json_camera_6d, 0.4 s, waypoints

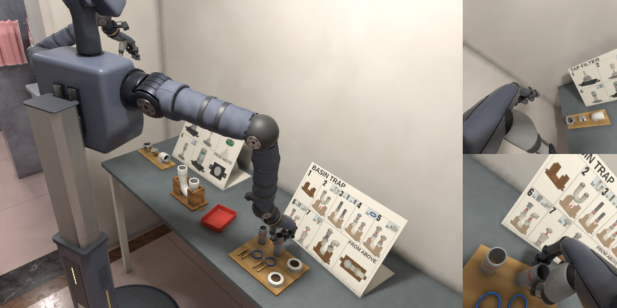R 174 306 1315, -3 87 49, 83 -25 50, 24, tips 14 24 124, 25 63 126, 7 64 125, -10 40 63, -21 39 57. L -453 -413 1606, -3 87 50, -48 42 -77, 96, tips 15 12 123, 21 -106 124, 4 -106 125, -13 -107 122, -28 -104 102. Base. Camera 1001, 3 -87 -50
{"right": {"position": [0.174, 0.306, 1.315], "rotation": [-0.554, -0.427, 0.714, 0.832, -0.251, 0.495], "gripper": 0.024, "thumb": [0.014, 0.024, 0.124], "index": [0.025, 0.063, 0.126], "middle": [0.007, 0.064, 0.125], "ring": [-0.010, 0.040, 0.063], "little": [-0.021, 0.039, 0.057]}, "left": {"position": [-0.453, -0.413, 1.606], "rotation": [0.875, 0.264, -0.406, -0.483, 0.422, -0.767], "gripper": 0.096, "thumb": [0.015, 0.012, 0.123], "index": [0.021, -0.106, 0.124], "middle": [0.004, -0.106, 0.125], "ring": [-0.013, -0.107, 0.122], "little": [-0.028, -0.104, 0.102]}, "base": [0.000, 0.000, 0.000]}

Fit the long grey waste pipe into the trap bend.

{"right": {"position": [0.156, 0.257, 1.298], "rotation": [-0.563, -0.419, 0.713, 0.826, -0.258, 0.501], "gripper": 0.009, "thumb": [0.017, 0.041, 0.119], "index": [0.022, 0.051, 0.122], "middle": [0.006, 0.057, 0.122], "ring": [-0.010, 0.040, 0.058], "little": [-0.021, 0.039, 0.053]}, "left": {"position": [-0.452, -0.413, 1.605], "rotation": [0.875, 0.265, -0.406, -0.483, 0.422, -0.767], "gripper": 0.096, "thumb": [0.015, 0.012, 0.123], "index": [0.021, -0.106, 0.124], "middle": [0.004, -0.106, 0.125], "ring": [-0.013, -0.107, 0.122], "little": [-0.028, -0.104, 0.102]}, "base": [0.000, 0.000, 0.000]}
